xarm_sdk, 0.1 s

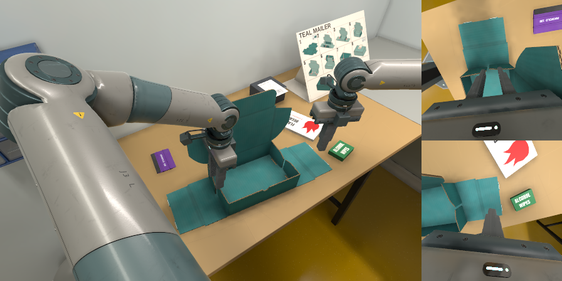R 552 -244 88, 1 4 -100, -27 -96 -4, 0. L 570 118 78, 4 7 -100, 100 4 4, 36. Base. Camera 141 252 692, 68 -20 -71, -34 -94 -6
right.set_servo_cartesian([552.3, -243.7, 88.5, -177.6, 0.2, -15.5])
right.set_gripper_position(0)
left.set_servo_cartesian([569.7, 117.6, 78.0, 177.5, -3.7, 92.6])
left.set_gripper_position(241)
base.move(0.0, 0.0, 0.0)

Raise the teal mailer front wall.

right.set_servo_cartesian([563.4, -274.7, 58.2, -179.1, -0.2, -4.9])
left.set_servo_cartesian([564.1, 117.5, 59.7, 180.2, -3.2, 92.2])
left.set_gripper_position(235)
